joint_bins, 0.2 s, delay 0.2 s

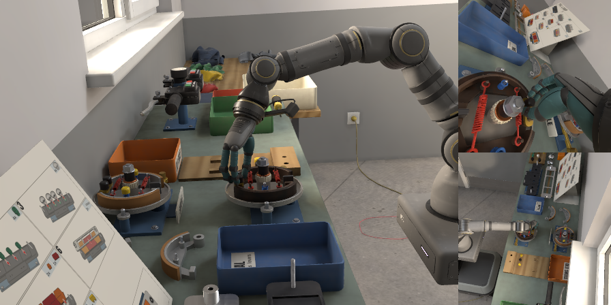R joints 23 28 38 79 14 50 -53, 566 133 77, 3 4 -100, 59 80 5, 22, tips 13 22 104, 20 56 105, 5 57 105. Torso joints 411. Base. Camera 553 1071 463, 3 -94 -34, -100 -1 -5

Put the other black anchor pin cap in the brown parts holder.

128 128 128 128 128 128 128 28 128 130 128 128 125 128 128 126 128 128 128 128 128
